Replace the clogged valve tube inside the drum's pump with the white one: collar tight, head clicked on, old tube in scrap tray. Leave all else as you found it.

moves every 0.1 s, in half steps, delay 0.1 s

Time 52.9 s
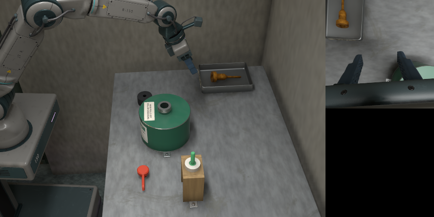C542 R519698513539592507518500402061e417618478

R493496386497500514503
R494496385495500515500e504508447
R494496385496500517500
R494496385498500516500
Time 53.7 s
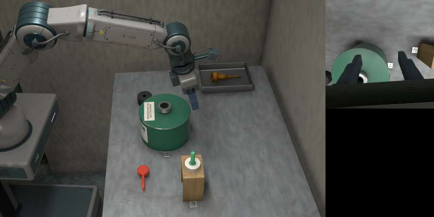C542 R516696464518598503519500402064e419623459

R493494386498500516503
R493496386497502514500
R493496386497500514500
R494502392497500514500
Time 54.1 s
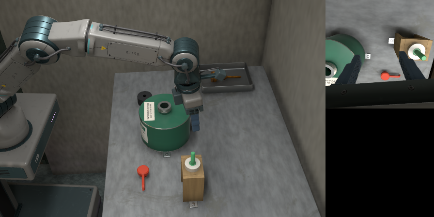C542 R515695441507600501518500402067e424630452

R495510401497500514500
R496526431497500509500
R498540463
R500532488498500501500
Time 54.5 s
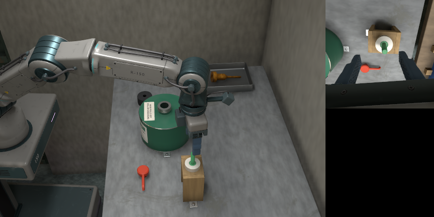C542 R514699426500600500518500402067e428637446

hold
hold
hold
hold
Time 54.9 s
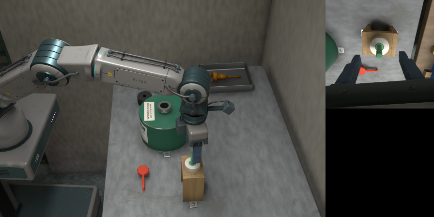C542 R514701425500600500518500402067e429638446

R500522500
R500544500
R499558498
R500556500
